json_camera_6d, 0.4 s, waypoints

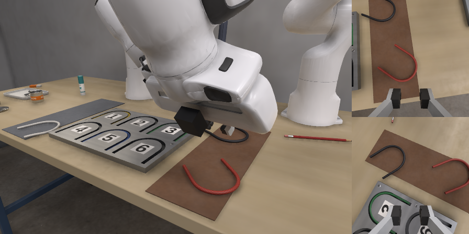R 11 -62 600, 60 76 25, -10 39 -92, 26. L 68 13 401, 40 60 69, 76 20 -62, 26. Camera 305, -2 -94 -35
{"right": {"position": [0.011, -0.062, 0.600], "rotation": [0.792, -0.525, -0.310, -0.102, 0.386, -0.917], "gripper": 0.026}, "left": {"position": [0.068, 0.013, 0.401], "rotation": [0.512, -0.772, 0.376, 0.761, 0.203, -0.617], "gripper": 0.026}}

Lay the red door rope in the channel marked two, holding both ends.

{"right": {"position": [0.067, -0.017, 0.582], "rotation": [0.530, -0.425, -0.734, -0.696, 0.276, -0.663], "gripper": 0.026}, "left": {"position": [0.044, 0.037, 0.440], "rotation": [0.126, -0.865, 0.485, 0.983, 0.043, -0.179], "gripper": 0.026}}
